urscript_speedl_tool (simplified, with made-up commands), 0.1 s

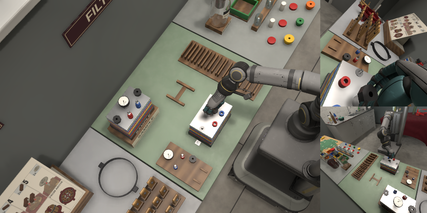R 114 1242 499, 0 100 0, -85 0 -53, 25, tips 12 19 105, 18 57 105, 3 56 105. Base. Camera 2215, -8 92 39, 100 8 0

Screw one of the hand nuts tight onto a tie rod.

speedl(in_tool([-0.062, -0.110, 0.034, 0.00, 0.02, -0.05]), a=5)
rq_move(222)
set_thumb([0.000, 0.000, 0.000])
set_index([0.000, 0.000, 0.000])
set_middle([0.000, 0.000, 0.000])
set_base([0.000, 0.000, 0.00])
